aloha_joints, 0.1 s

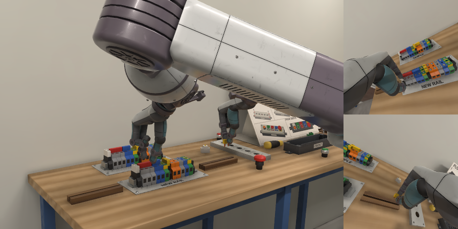R joints 129 25 -93 103 51 -82 85, 808 59 98, 8 0 -100, 100 -6 8, 0, tips 22 43 153, 25 66 155, 9 56 79. L joints 3 116 24 121 61 -55 81, 711 411 108, 5 1 -100, -94 -33 -5, 7, tips 21 -38 153, 24 -78 155, 9 -54 93. Torso joints 292. Camera -262 860 451, 86 -46 -20, -47 -88 2
[0.059, 2.022, 0.411, 2.105, 1.071, -0.955, 1.406, 0.06, 0.021, -0.038, 0.153, 0.024, -0.078, 0.155, 0.009, -0.054, 0.093, 2.255, 0.431, -1.623, 1.793, 0.895, -1.437, 1.481, 0.00, 0.022, 0.043, 0.153, 0.025, 0.066, 0.155, 0.009, 0.056, 0.079, 0.292]

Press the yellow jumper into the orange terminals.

[0.217, 1.870, 0.324, 2.101, 1.129, -1.016, 1.204, 0.06, 0.022, -0.038, 0.153, 0.024, -0.077, 0.155, 0.009, -0.054, 0.093, 2.281, 0.346, -1.594, 1.744, 0.931, -1.488, 1.486, 0.00, 0.025, 0.060, 0.148, 0.028, 0.049, 0.148, 0.009, 0.056, 0.079, 0.291]
